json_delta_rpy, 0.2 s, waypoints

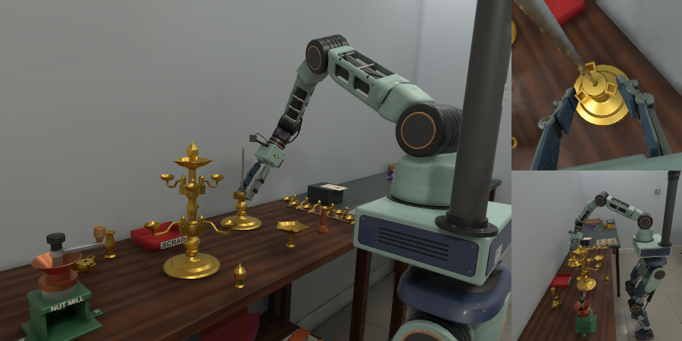R 637 -93 117, 22 51 -83, 92 -38 0, 63. Base. Camera -216 786 413, 67 -72 -18, -73 -68 3

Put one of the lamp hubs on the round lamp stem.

{"arm": {"position": {"x": 1.6, "y": -1.5, "z": -4.0}, "rotation": {"roll": -0.4, "pitch": -0.1, "yaw": -0.1}, "grip": 0.56}}
